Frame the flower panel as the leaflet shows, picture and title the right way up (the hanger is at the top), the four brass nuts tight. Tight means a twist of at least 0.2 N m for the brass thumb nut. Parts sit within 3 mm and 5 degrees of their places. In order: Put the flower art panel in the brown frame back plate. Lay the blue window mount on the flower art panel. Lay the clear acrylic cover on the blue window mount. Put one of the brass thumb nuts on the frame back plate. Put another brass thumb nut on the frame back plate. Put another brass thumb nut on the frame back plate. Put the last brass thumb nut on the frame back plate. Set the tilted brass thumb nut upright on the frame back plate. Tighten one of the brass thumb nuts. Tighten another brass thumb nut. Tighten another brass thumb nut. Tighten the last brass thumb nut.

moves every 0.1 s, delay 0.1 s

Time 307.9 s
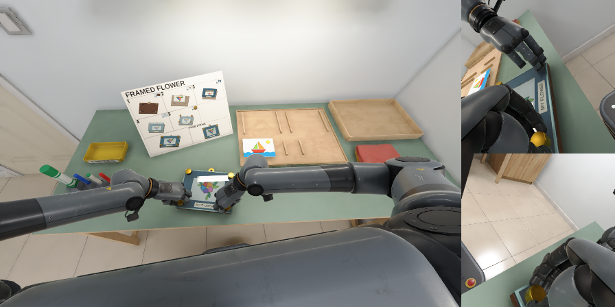C558 R498668297500600499407499463015t515532622i525563624m506563623r487541559e600589285 L453667301500600501401500487014t517468623i525437624m506436624r487460559e376564252 E491557

R500499499501549500500i499485495r500501498 L503498499499549500500t503472488r500499499
R500498500500553500500 L503497499499554500500
R500498500500555500500 L503497499500556500500
R501499500501555499500 L503498498500556500500e527508538
R501499500501555499500 L503499498500555501500
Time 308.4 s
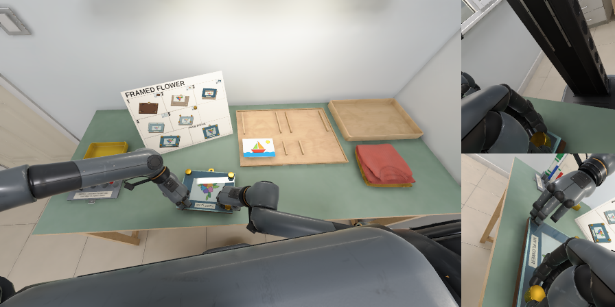C558 R498668296499600499413499550014t516531622i525563624m506562623r487542556e600606247 L453666301501600501429500570014t518468623i525438624m506437624r487458557e384568269 E491557

R501499501500539499500 L502498499500539501500
R500499500500517499500 L501498500500517501500
hold
Rt505523491i499488496m500491496r500501500
Rt504518494i499491497m500493497
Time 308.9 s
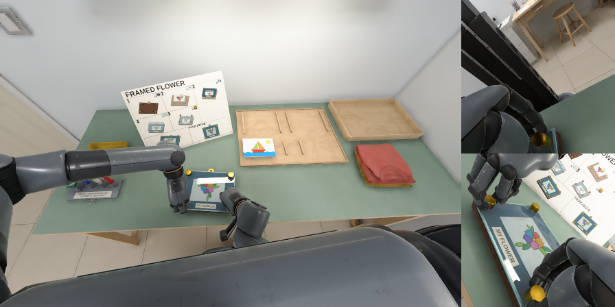C558 R498667296500600500452500588014t516531622i525563624m506562623r487542556e583613222 L453666300501600500477500597014t518468623i525437624m506437624r487458557e393570279 E491557

Rt504519494
Rt503518494
L500498500
hold
hold
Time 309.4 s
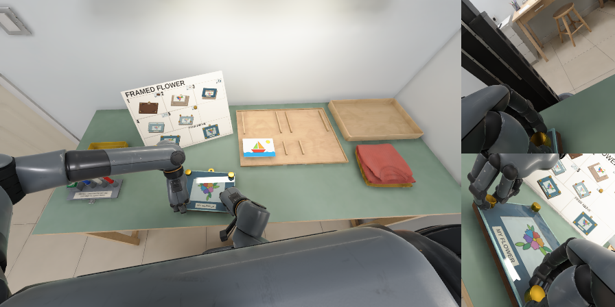C558 R498667296500600500452500588015t517531623i525563624m506562623r486543556e583613223 L453666300500600500477500597014t518468623i525437624m506437624r487458557e393570279 E491557

R500499500500498500500t503517495m500494498 L500498500500498500500t501474490i499512496m500513495r500499499
R500499500500495500500t501508498i500496499m500497499 L500498500500495500500t500488496i500506498m500506497
R500498500500488500500t500499500i500501500m500501500 L500498500501488500500t501500500i500499500m500500499r500501500
R500498500500478500500i500501500 L501497500501478500500t501501500m500499500r500501501
R499498499500464500500t500499500i500501500m500502500 L501496501500464500500t501501500i500498500m500499500e482492480
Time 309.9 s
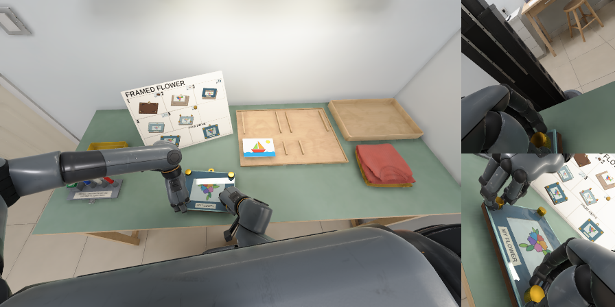C558 R498667296500600500441500581018t517529623i525564624m506563623r486543556e586613226 L453665300500600500464500593018t517470623i525436624m506435624r487458557e391570277 E491557

R498498498500452500500t500499500i500502500m500502500 L500497501500452500500t500501500i500498500m500498500e477489472
R499498499500446501500t500498500i500504500m500503500 L499499502500446500500t500503500i500498500m500496500
R500499500500446501500t500498499i500502500 L498500501500446500500t500506500i500495500m500496500r500501504
R501499501499451500500t499498499i500501500 L497500501500451500500m500497501r500501505
R501500501499456500500 L497501500501456500500t499503500r500501506
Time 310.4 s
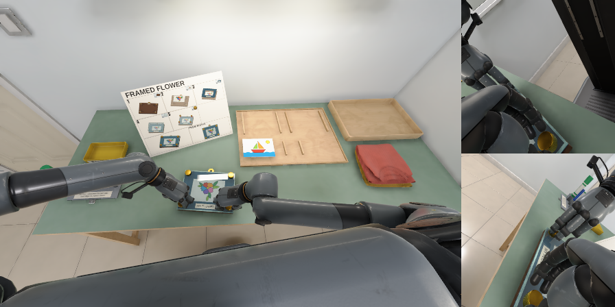C558 R498667296500600501401499512025t517526623i525568624m506567624r486543556e604598265 L453664301500600500407500537025t517473623i525432624m506432624r487459558e380565262 E491557

R501500500499459500500e484474554 L498501499501460500500r500501505
R500500500499462500500 L500500498501464499500r500500504
R499499499499463500500t500500501i500501500m500501500r500499503 L501500497501467499500i500501500e495519460
R499499500499463500500r500498504 L501500497500468499500
R499500499499462499500t500499501r500499505 L500501497500465500500r500500501
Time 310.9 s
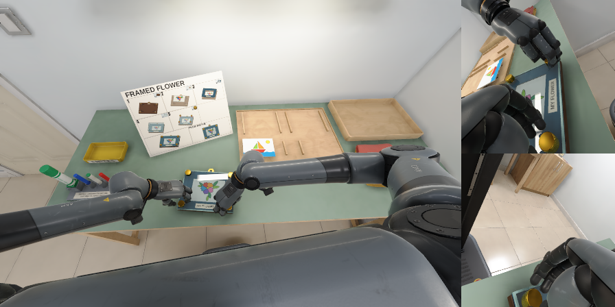C558 R498666297499600501419500441026t516525622i525568624m506567624r486543557e596585293 L453664301500600500406500465030t517477623i526429624m506430625r487460566e374566245 E491557

R499500500500462499500i500501500m500501500r500499503 L500502498501463500500e513544442
R500500500500457500500 L501502498501458501500
R500500500500451500500 L500502498501451501500
R499501500500447499500m500501501r500499503 L499502499501446502500
R499502499501446499500i500501501r500499504 L498503498500444502500e566554453
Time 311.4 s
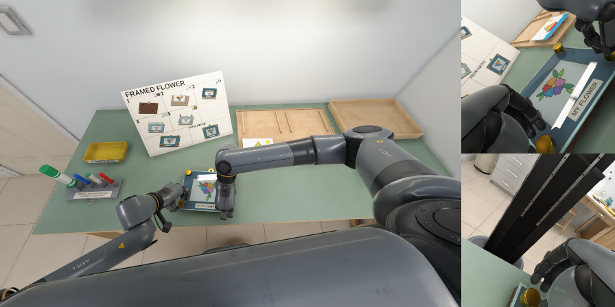C558 R498666297498600500484500401029t516523623i526569624m506569624r487541562e579584306 L453664301502600499457500410030t517477623i526430624m506430625r487460567e384589215 E491557

R499502499500460499500 L498502498501458502500
R499501500500482499500r500500502 L499502499501481502500
L501501500500495501500
Rr500500501
R500500500i500498500 Lm500501500
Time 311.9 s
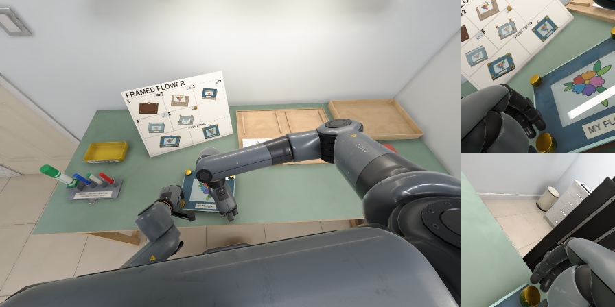C558 R498667297499600500540500408030t516523623i526570625m506570625r487540566e564583310 L452665301501600500515500401030t517477623i526430624m506430625r487460567e404605202 E491557

R501500500500501499500t501506500i499493500m500494500 L500501500500502501500t500495500i500505500m500506500
R502501501500504499500t501511500m500489500 L502503501500505501500t500489500i499511500m500511500
R502502502500510500500i499493499m500495500 L502503502500510501500t501496499i500501500m500502499
R502502501500517500500t500498500i499494500m500494500 L501501502500516500500t502487496i500504498m500504497r500500498
R502501500500529500500t502507498i499494499m500497499 L500500501499529500500t504474490i499509496m500508495r500500497
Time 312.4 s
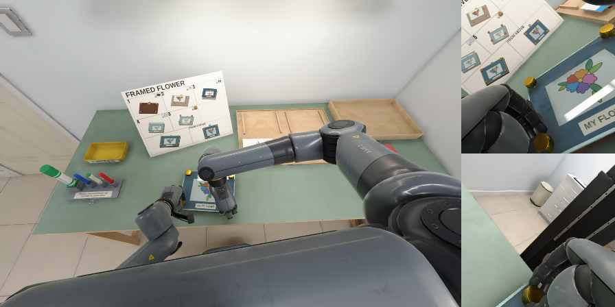C558 R499667297500600500530500404018t516528624i525564625m506562625r487540566e566584310 L453666301499600500504500400020t516473624i525435625m506437624r487460567e402605204 E491557

R502501499500543500500t503521493i499489496m500491496r500500498e536502488 L501500501499544499500t504469488i499513496m500512495r500500497e448460536
R501500500500549500500t504532488i499487494m500489494r500500497 L501499502500550499500t503472489i499513496r500500497
R501499500499547500500t505533487i499486494m500489494 L500498501500548499500t503471488i499515495m500512495r500500497
R501499499499544501500t506533486i499485494m500488494r500500497 L500498501499544499500r500500497
R501499498500541501500i499483494m500487494r500500497 L499498501499539499500r500500497
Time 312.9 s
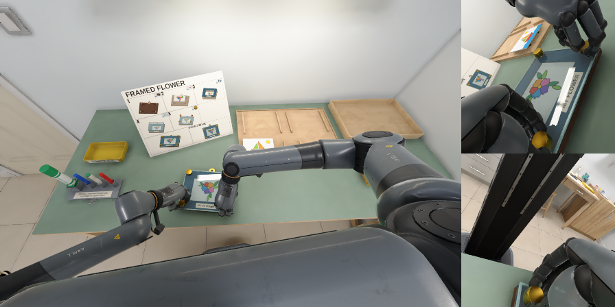C558 R499668297501600500453500412014t515530623i525562624m506559624r487540564e584585302 L454666301499600500430499428015t517469622i525436624m506439623r487459562e380584223 E491557

R501498498500538500500t506532487 L499497502500536499500t504471488r500500497
R501498498500537500500t506531488r500500497 L499497502500535499500
R500499498500536500500t506529488i499484494m500488494 L498498502500534500500r500499498
R500499498501536500500t506528490i499485495m500489495r500501497 L499498501499533500500
R501499499501538500500t506526491i499486495 L500498500499536500500
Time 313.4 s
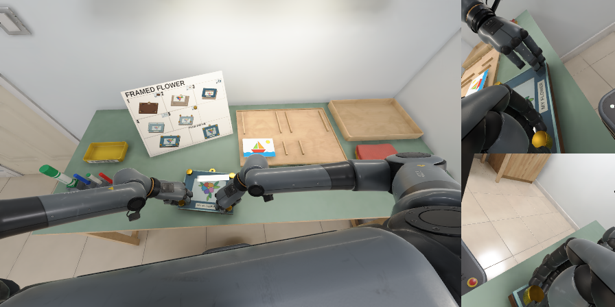C558 R499668296501600499407500463014t515530623i525562625m506560624r487540559e599586289 L454667301499600501401499488015t517468622i525436624m506438623r487459558e376564252 E491557

R501499499501544500500t505525491m500490495 L500498499499544500500t504472489r500499499
R500499499501550500500t504524492m500490496r500501499 L501498499499550500500
R499498500501553500500t504523492i499486495m500491496e488544409 L501498498499553500500
R500498501501554500500r500501499 L501498498499555500500
R501499502501555500500i499487496r500501499 L500498498499556500500e528506536
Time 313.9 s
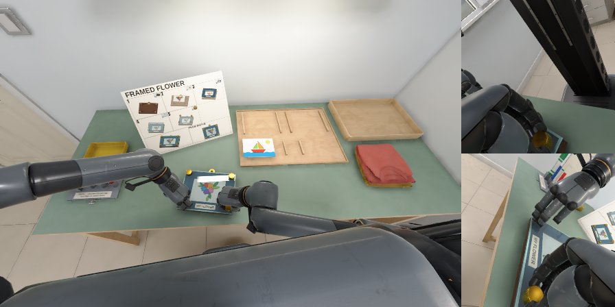C558 R498668296500600499412501548015t516529624i525562625m506559624r487542557e602603255 L453666301500600500427500569015t517469623i525436624m506438623r486458557e383567268 E491557

R501499502501551499500 L500499498499550500500
R501499501502531499500t504525491 L500499499499530500500
R501499501502511499500
hold
R500500501 L499499500500500501500
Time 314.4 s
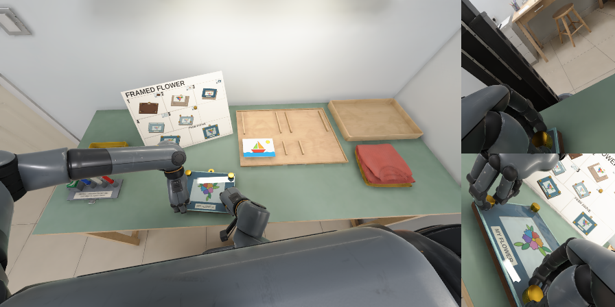C558 R498668296500600500452500588014t517530623i525563625m506559624r486543556e584613224 L454666300500600499477501597015t517468623i525436624m506438623r486458557e394569280 E491557

hold
Rt502517495i499490497m500494498 L499499500t503480493i499511497m500509496
R499499500500498500500t501505499i500497499m500498499 L500499500500498500500t501494498i500503499m500503499
R499499499500494500500t500499500i500501500m500501500 L501498501500494500500t500501500i500499500m500499500
R499498499500487500500t500499500i500502500m500501500 L501497501500486500500t500501500i500499500m500499500
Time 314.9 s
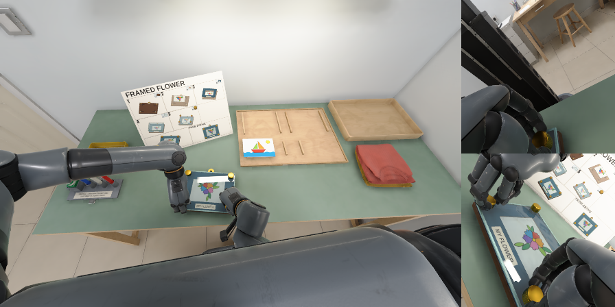C558 R498668296500600500451500587015t517529624i525563625m506560624r486543556e584613224 L454666300500600499477501597016t517469623i525435624m506438623r486458557e394569280 E491557

R499497499500477500500t500499500i500502500m500502500 L501497501501477500500t500501500i500499500m500498500
R499497499500462500500t500498500i500502500m500502500e539483557 L500497501501463500500t500502500i500499500m500498500e480493479
R499498498499451500500t500495499i501506499m500507499r500499502 L500498501500451500500t500506500i500496500m500495500r500501502
R500499499499446500500t500494499m500509499r500499505 L499499502500446500500t500506500i501495500m500495500r500501505
R501499499499447500500t500497500i500503500r500499505 L499500501500446500500t500504501m500496501r500501505e477487466
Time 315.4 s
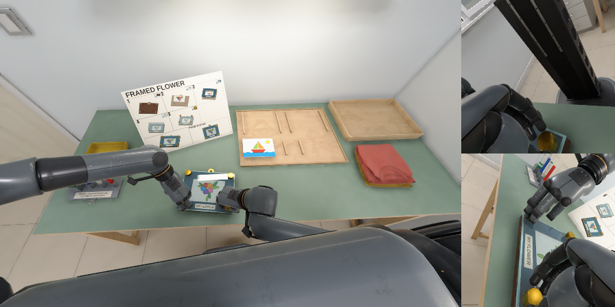C558 R498667295501600501408500540026t517524623i525569625m506566624r487542557e599606248 L454665301499600500422500562026t516474623i526431624m506433624r487458558e385567271 E491557

R502499500499453500500m500503500r500499505 L498500500501451500500i500499500r500501506
R502500500499458500500t500501500m500500501r500499505 L498500500501457500500i500502500r500501505
R502500500499460500500m500499501r500499505 L499500499501461500500
R501499500498462500500t500501500e479480543 L501500499501466499500r500500502e491508467
R500499500498463500500 L502500498501469499500e493522457
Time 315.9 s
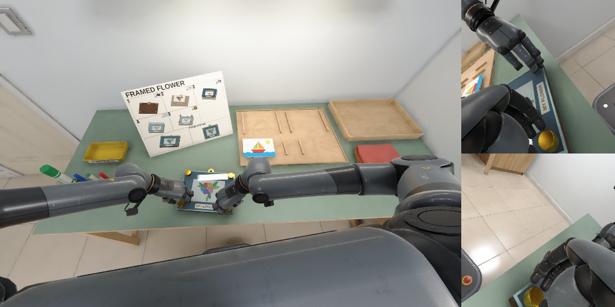C558 R499667296500600502409501459031t517523623i526570625m506571625r487540566e601586287 L453665302498600499401498483030t516477624i526430624m506430625r487460566e376561256 E491557

R500500499499463500500 L501500497501468500500
R500500500499463500500 L501500497501466500500
R500500500499463499500 L501501498501463500500
R499500501500459499500 L501502499501458501500
R499500501500452499500 L500502500501452501500
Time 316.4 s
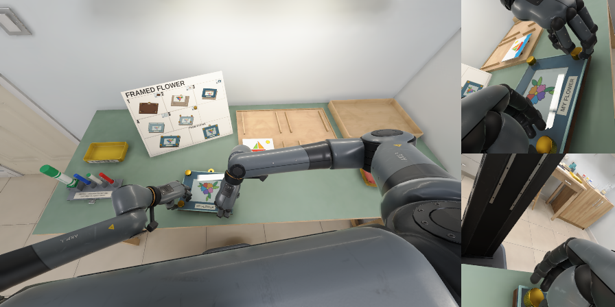C558 R499667297500600501456500410030t517523623i526570625m506570625r487540567e587582302 L454665301500600499432499426030t516477624i526430624m506430625r487460566e376577231 E491557

R499501501500447499500 L499502500502447501500
R499502500500445500500 L498502499502444502500
R499501500499458499500 L499502498501456502500t501499499
R500500500500480499500 L500501499501478501500
hold
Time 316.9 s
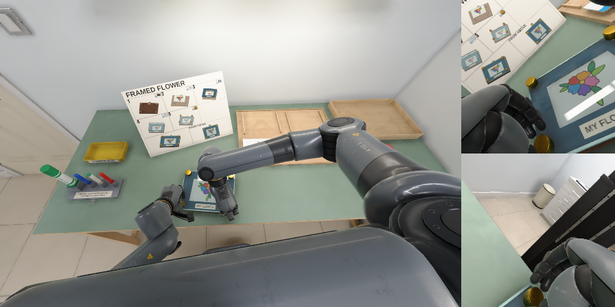C557 R499667297500600500538500408030t517523623i526570625m506570625r487540567e565582311 L453665301501600500513500401030t517476623i526430624m506430625r487460566e400604205 E491557

R500501501500499499500
hold
hold
hold
Lt500500501
L501501500
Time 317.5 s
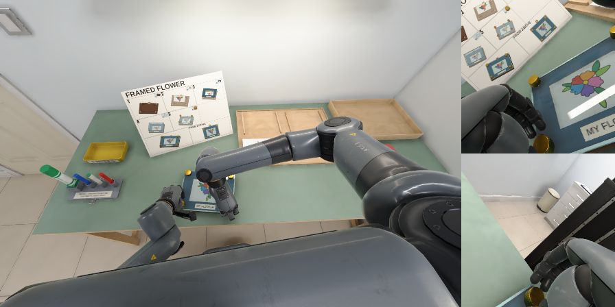C558 R499667297501600500540500408030t517523623i526570625m506570625r487540567e564582311 L453666301500600500514500401030t517476623i526430624m506430625r487460566e403605204 E491557

hold
hold
hold
R499500498500503501500t500505500i499493500m500494500 L499500500500503500500t500493500i500505500m500506500
R498500497500507501500t500511500m500489500 L498499500500507500500t500489500i499510500m500511500
R499501498500513500500t500511500i499493499m500490500 L498499500500512500500t500495499i500501500m500502499
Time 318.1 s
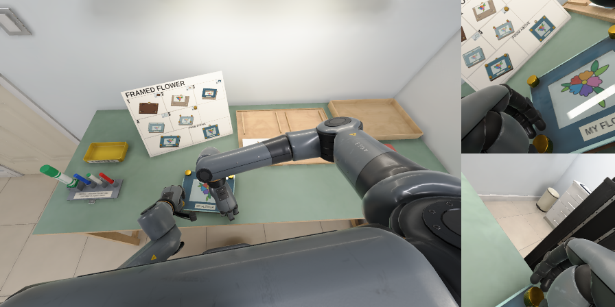C558 R498667297500600500538500408028t517524623i525569625m506569625r487540567e564582311 L453666301500600500513500401028t517475624i526431624m506431625r487460566e402605204 E491557

R500501499500520500500t500498500i499494500e516500497 L499500501500520500500t501486495i500503498m500502497r500500498e474482513
R501501499500534500500t501507498i500495499m500498499 L500500502499535500500t502476490i500507496m500506495r500500497
R501501499499546500500t503520493i499490497m500493496r500500497 L499499503499547500500t503469487i499512496m500511495r500500497
R502500500499549501500t504533488i499487495m500489494 L500498503500550499500t502473489r500500497
R502500499499547501500t505534486i499486494m500488493r500500497e542499480 L500497502500547498500t502472488i499513496m500514495r500500497
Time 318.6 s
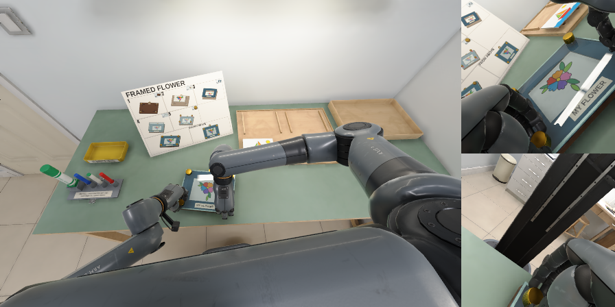C558 R498668297500600501488501401017t516527624i525561625m506560624r487540566e577583307 L453667301499600499461499408015t518468622i525436623m506436623r487460564e386592215 E491557

R502499498500544500500t506534486i499484494m500486493r500500497 L500497502499542499500m500513495r500500497e477454556
R501499498500540500500r500500497 L499497502499538499500r500500497
R501499498500537500500r500500497 L499497502500536499500
R501499499500537500500t507532487m500486494r500500497 L499497503500534500500r500499497e501469550
R501499499500538500500t507530488i499485494m500487494 L500497502499534501500
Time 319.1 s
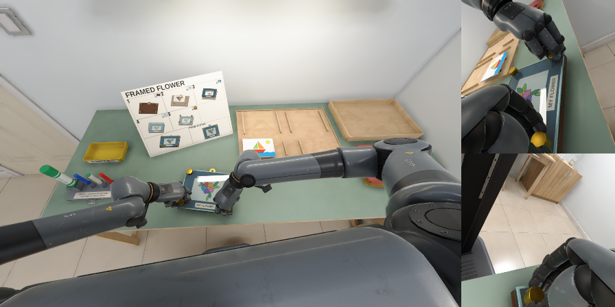C558 R498668296500600500421500439015t515530623i525561625m506561624r487540561e595584295 L453667301500600500407500463015t518468623i525437623m506437623r487460559e375568244 E491557

R501499498500539500500t506528489i499485495r500501497 L501498500499536501500
R500499499500543500500t506527490i499486495m500488495e518530441 L501498500499542500500r500499499
R500499499500548500500t505526490 L502498499499548500500
R500499499501552500500t505526491m500489495r500501499 L503497499499553500500
R500499500501554500500t504525491m500490495 L503498498499555500500
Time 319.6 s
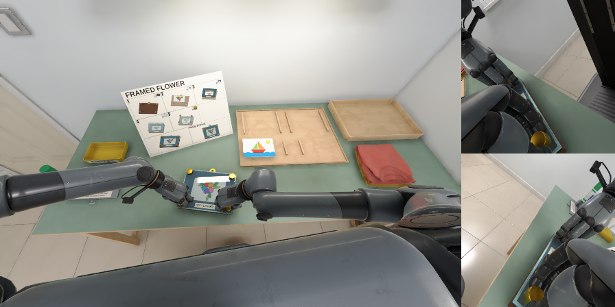C558 R498668296500600499401500512015t517530623i525562625m506560624r487541557e604596269 L453667301500600500407500536015t518468623i525437623m506437623r487458557e380565263 E491557

R500499501501556500500i499487496r500501499 L502498498499555500500
R500499502501555500500m500491496 L502498498499554500500e528504535
R500499501501539500500r500501500 L501498499500539500500
R500499501501517500500 L501498500500518501500
Rt504525492 L501499500
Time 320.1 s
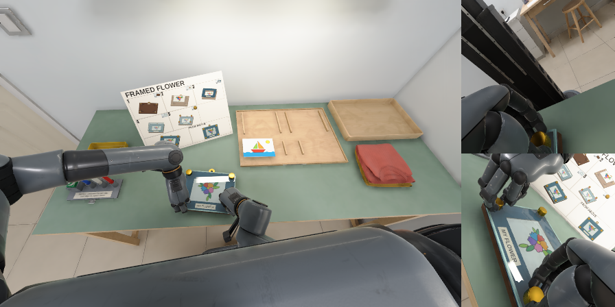C558 R498668295499600500449500586015t516529623i525561625m506560624r486543556e586613226 L453666301501600500473500596015t517468623i525437623m506437623r486458557e393569279 E491557

hold
hold
Rt504524492i499488496m500492496
Rt504523492
L500498500
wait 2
R500499500500498499500t504521493i499489496m500493497 L500498500501498500500t503475491i499511497r500499500
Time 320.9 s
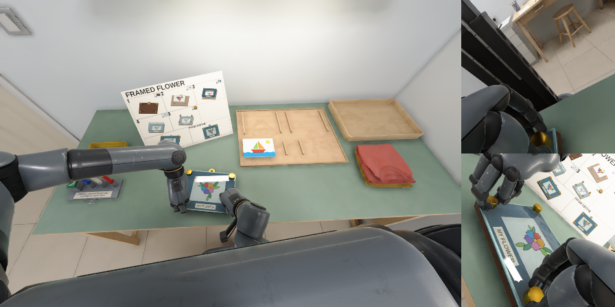C558 R498668295499600500452499588015t517529624i525561625m506560624r486543556e585613225 L453666301500600499477501597015t517468623i525437623m506437623r486458557e394570280 E491557

R500498500500495499500t502510498i500495499m500497499 L500498501501495500500t501488497i500505499m500506498
R500498500500488500500t500499500i500500499m500500499 L500497501500488500500t500501500i500499500m500500499r500501500
R500498499500478500500i500501500m500501500 L500497501500479500500m500499500r500501500
R500498499500464500500t499498500i500501500m500501500 L500497501501464501500t500501500i500499500m500498500
R499497498500452500500t499498500i500501500m500502500 L500497501501451501500t500501500i500499500m500498500
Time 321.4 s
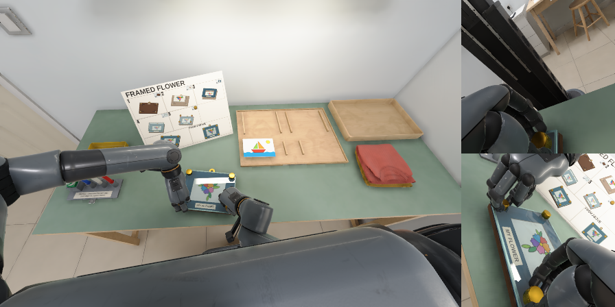C558 R498667295500600500436500577018t517528624i525564625m506562624r486543556e591611232 L453665301500600499459501591019t517471623i525435624m506435623r487458557e391569277 E491557

R499498498500447500500t500497500i500502500m500503500 L499498501501446500500t500503500i500498500m500497500e474488465
R500500499499447500500t500495499i501507499m500508499r500498504 L498500501501446500500m500499500
R502500501499451500500t500497500i501506500m500509500r500497506 L497500501500451500500
R502499501499456500500t500499500i500503500m500505500r500498507 L497501500501456499500t500503500i500499500m500499500r500500502
R501499500499459500500r500499506 L498501499501459500500m500499500
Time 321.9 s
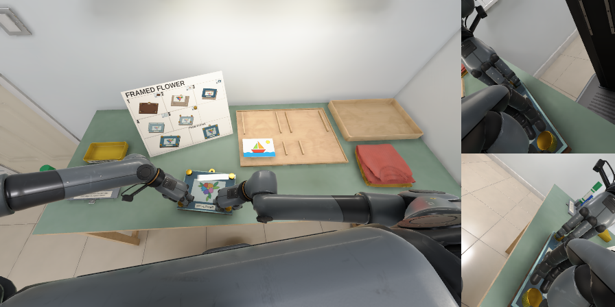C558 R498667295500600501400500504028t517523624i525569625m506567624r487542559e604593275 L453665301498600500404499528024t517473623i525432624m506433623r487458557e378564260 E491557

R501500500499460500500m500499500r500500504 L500500498501464499500
R500500500499462500500 L501500498501467499500e494519459
R500500500499462500500r500500501 L501501497501467500500m500499501r500501503
R500500500499461500500r500500501 L501501497501464500500t500501500r500501505
R499500500499459500500 L501501497501461501500i500499500m500498501r500501505
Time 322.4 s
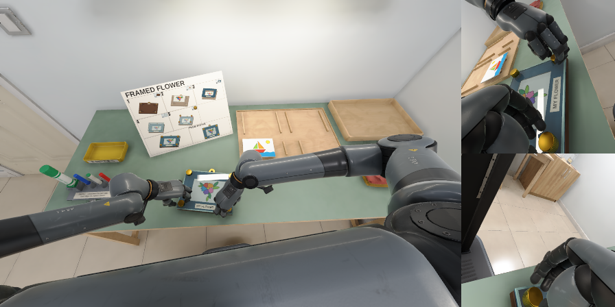C558 R499667296499600501429500430030t517523624i526570625m506570624r487540566e593581298 L453665302499600499412499453027t517475623i526431624m506432623r487458559e374569240 E491557

R499500500500455499500 L500502498501455501500r500501505
R499500501501449499500 L500502499501449501500
R499501501500446499500 L499502499501445502500
R499501500500447499500 L498502499501445502500r500500501
R499501500500464499500 L499502499501462502500
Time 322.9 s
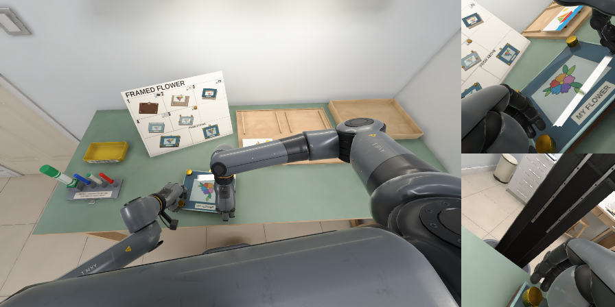C558 R499667297499600500509500400030t517523624i526570625m506570624r487540567e572581310 L453665302501600499481499402029t517476623i526430624m506430624r487460566e391596211 E491557

R499501500500485499500 L500501499501485502500
hold
hold
R500500500
hold
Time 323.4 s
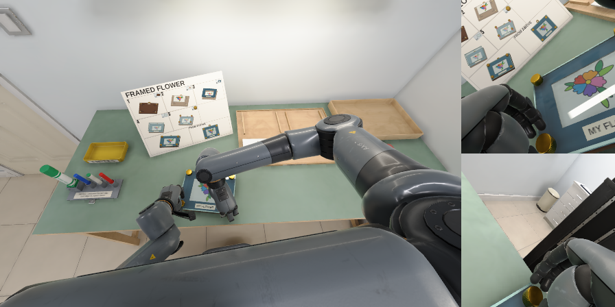C558 R498667296500600500540500408030t517523624i526570625m506570624r487540567e563581312 L452665301500600500514500401029t517476623i526430624m506430624r487460566e403605204 E491557

hold
L500501500
L500502500
hold
hold
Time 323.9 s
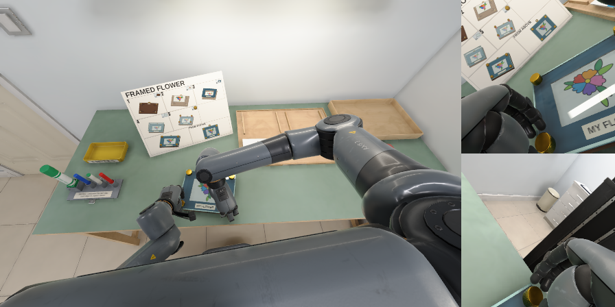C558 R498667296500600500540500408030t517523624i526570625m506570624r487540567e563581312 L452666301500600500514500401029t517476623i526430624m506430624r487460566e403605204 E491557

R500500499501503500500t500502500i500497500m500499501 L501500500500502500500m500501500
R500501498501507500500t500508500i499494500m500493501 L502500501500506500500t500494500i499505500m500507500
R500501498500513500500t500511500i499494500m500489500 L501500501500513500500t500489500i499510500m500511500
R500501499499520500500t500505500i499493500m500494500e516500497 L500500501500520499500i499510500m500507500
R501501499499534501500t501502499m500497499 L500500501500534499500t500503500i500504500m500505500
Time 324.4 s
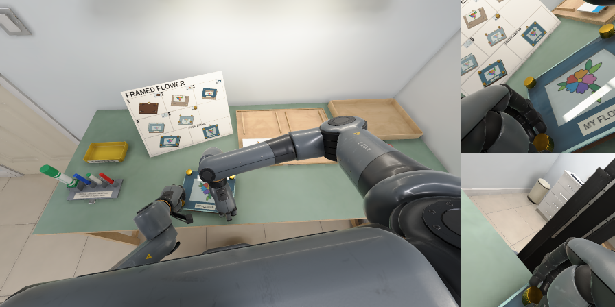C558 R498667296500600501526501403019t516528624i525564625m506562625r487540567e566582311 L453666301500600500500500400019t517472624i525436624m506438625r487460566e400603205 E491557

R501501499500546500500t502514496i499494498m500496498r500500499 L500501502500547499500t500493498i500501499m500502499
R501500499500548500500t504527491i499489496m500490495r500500497 L500500502500549499500t502480493i500507497m500508496r500500498
R501499499499546501500t505534486i499486494m500488493e540499481 L499498501500546499500t503468488i499512496m500511494r500500497
R501499499499542501500t506533486i499485494m500488494r500500497 L499497501500541499500t503467486i499514495m500512494
R501499499500538501500t506533487i499483494m500487495r500500497 L499496502500537499500t503468487i499515495m500513494r500500497
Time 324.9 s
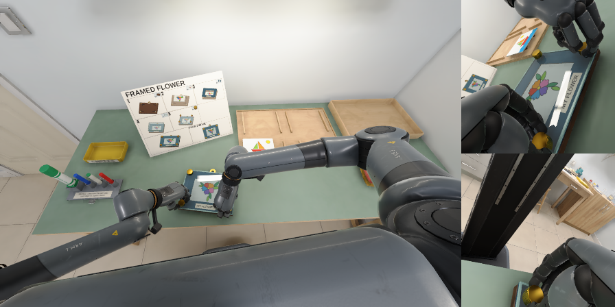C558 R498668296500600500448500415014t514530623i525562625m506560623r487540564e585582303 L454666301500600500426500432015t518470623i525437624m506440624r487460564e379582226 E491557

R501499498500536500500m500486494r500500497 L499497502500534500500i499516494r500500497
R501499498500536500500t507532487r500500497 L499497503500533500500
R501499499500535500500t507530488i499484494m500488494r500500497 L499497502499532500500m500514493r500500497
R501499499500535500500t507527490i499485495m500489495 L500497502499532501500
R501500499500538500500t506524491i499486495m500490496r500501498 L501498500499536501500
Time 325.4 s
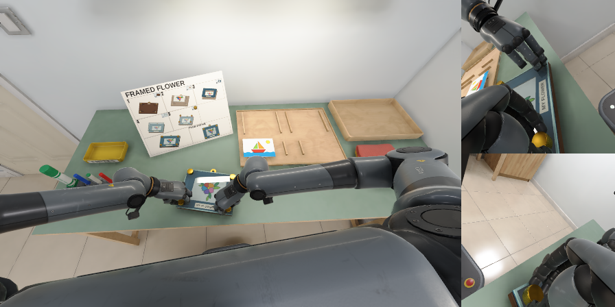C558 R498668296500600500406500465014t515531623i525563625m506559624r487540559e599584291 L453666301500600500401500490014t518469623i525437624m506440624r487460560e376562254 E491557

R500500499500544500500t505523492m500491496r500501498 L501498499499543500500t502470487r500499498
R500499499500550500500t504522493m500493497e504544417 L502497498499550500500
R500498500501553500500t504521493r500501499 L502497498500554500500
R501498501501555500500i499487496 L502498498500555500500t503471488m500513494r500499499e526509536
R501499502501556500500r500501499 L502499498499555501500
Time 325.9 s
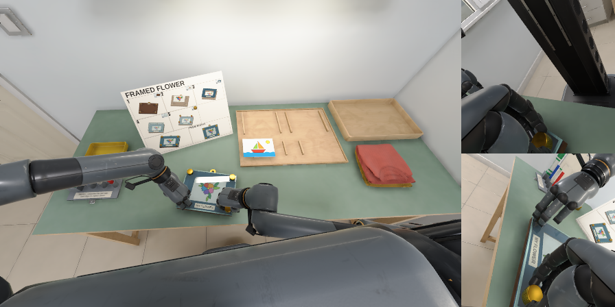C558 R498668295500600499413500550014t516530624i525563625m506558623r487542557e602603255 L453666301501600501428500570014t517470623i525437624m506440624r487459558e384565270 E491557

R501499502501549500500 L501499499499549501500
R500499502501528500500 L501498500500528500500
R499499502501509499500 L501498500500509501500
L501499500500502501500
R500499501501500500500
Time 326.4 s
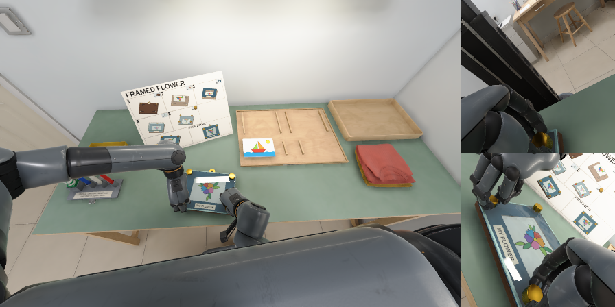C558 R498668295499600499453500588014t516530624i525563625m506558623r486543556e586613226 L454666301500600500476500597014t517470623i525437624m506440624r487458557e394568281 E491557

hold
Rm500495498
Rt504521493
Rt504520494i499488496 Lt501474491i499513496m500512495r500499499
R500499500500499500500t502509498i500494499m500498499 L500498501501498500500t500488497i500506499m500505498
R500499500500497500500t500499500i500501500m500500499 L500498501501496500500t500501500i500499500m500499500r500501500
R500498500500490500500m500501500 L500498501500490500500r500501501e495494497
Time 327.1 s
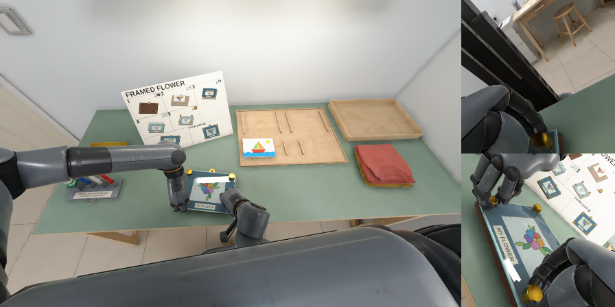C558 R498668295499600500452500588014t516530624i525564625m506558624r486543556e586613225 L453666301500600500475500597015t517470623i525437624m506440624r486457556e394568281 E491557

R500498499501482500500t500498500i500501500m500502500 L500497500500482500500t500501499i500499499m500499499
R499498499501469500500t500498500i500501500m500502500e533486546 L500497501500469501500t500501499i500499499m500498499
R499497499500455500500t500497500i500503500m500504500 L500498501500455501500t500503500i500497500m500496500
R499498499499448500500t500495500i501506499m500510500r500499505 L499499501500447500500t500505500i501494500m500493500r500501504
R500499499499447500500t500496500m500510501r500497506 L498499501501446500500m500494501r500501505e475487465
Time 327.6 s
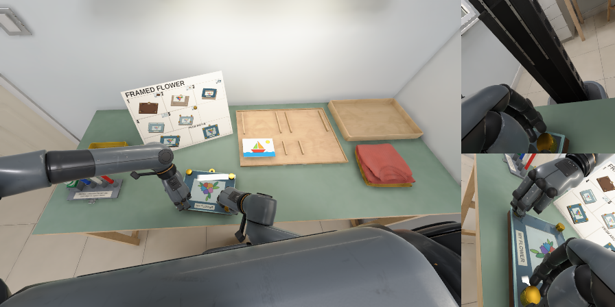C558 R498667295500600501417499556021t516527624i525567626m506562624r486543556e599606246 L453665301499600500434500575021t517473623i525434624m506436624r487458557e387565274 E491557

R501500499500451500500i500502500m500506501r500498508 L498500500501451500500t500502500i500498500r500501505
R502500500500456500500i500499500 L498500499501456499500r500501505
R501500500499459499500r500500504e484465561 L499501499501459499500r500500504
R501499500499460499500 L500501498500463499500r500500503e489509464
R500500500499460500500t501500500 L501500498500466499500e491525453
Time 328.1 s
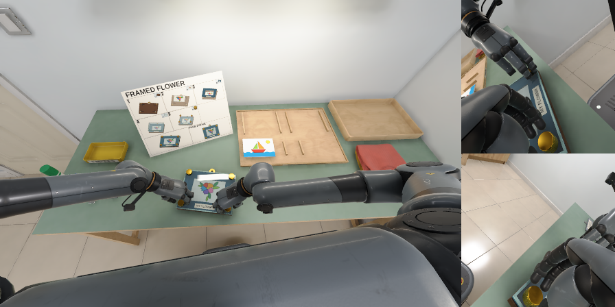C558 R499667295500600502402500480031t516523624i526571625m506571625r487540565e602585286 L453665302499600500400499502030t517477623i526430624m506430625r487460564e377560258 E491557

R499500500499460500500 L500501497501466500500r500500501
R499499499499460499500 L500500497501465500500
R499499499499462499500 L501501498501464500500
R500500500499460499500 L501502499501460501500
R500500500500453500500 L501502499501452501500
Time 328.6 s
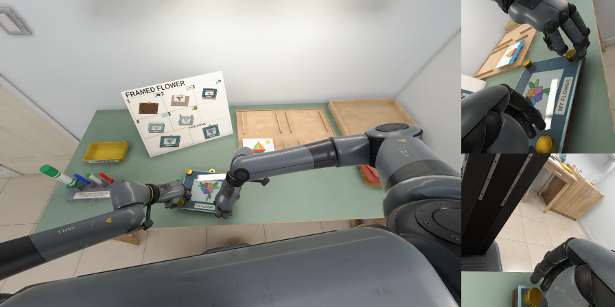C558 R499667296499600501447501415031t517523624i526570625m506571625r487540566e587579304 L454665302501600499425500434030t517477623i526430624m506430625r487460567e376576232 E491557

R499501500500448500500 L499502499501446502500
R499502500500446499500 L498502499501444502500
R499501500501454499500 L498502499501453502500
R499501500501475499500 L499502499501474502500
R500501500500492499500
